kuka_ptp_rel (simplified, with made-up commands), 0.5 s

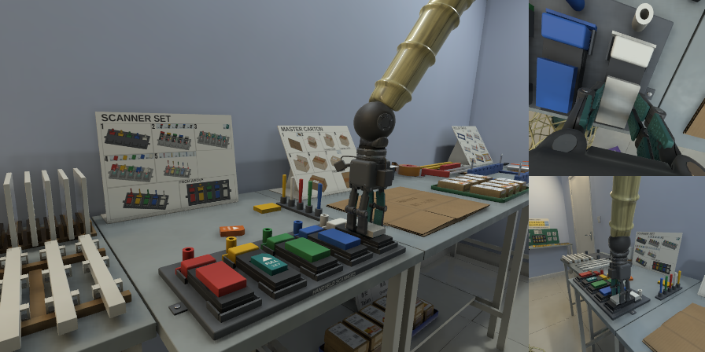R joints 143 35 5 133 -80 -31 66, 518 -320 61, 0 0 -100, -12 -99 0, 49. Torso joints 634. Base. Camera 187 332 297, 71 -68 -19, -69 -72 2

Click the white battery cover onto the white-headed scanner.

PTP_REL {A1 -2.39, A2 -1.00, A3 -0.39, A4 -0.62, A5 -2.40, A6 2.07, A7 1.70}
GRIP(39.1)
